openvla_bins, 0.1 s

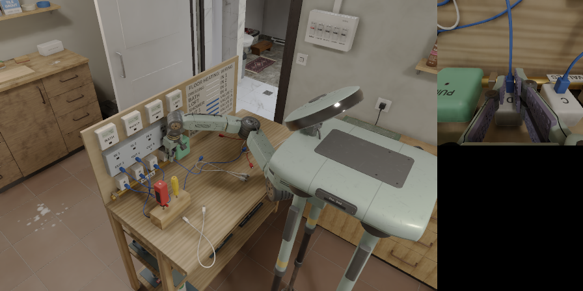R -245 55 1573, -18 68 71, -62 48 -62, 13. Base. Camera 1919, 1 -79 -62

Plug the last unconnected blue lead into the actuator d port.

128 128 129 128 128 128 1 128 128 128
